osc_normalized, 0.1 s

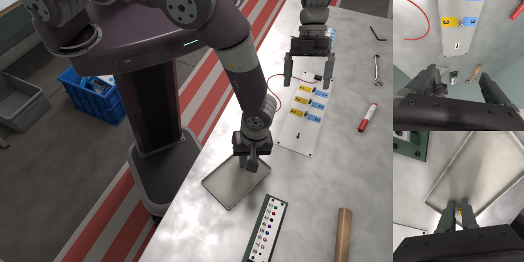R 404 123 18, 2 2 -100, -41 -91 -2, 18. L 318 348 152, 56 -29 -78, 77 54 35, 94. Camera 674 -161 691, -52 25 -82, 44 90 -1

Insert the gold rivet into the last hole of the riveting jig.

[-0.001, -0.002, 0.027, 0.000, 0.000, 0.000, 0.50, 0.000, 0.000, 0.000, 0.000, 0.000, 0.000, -1.00]
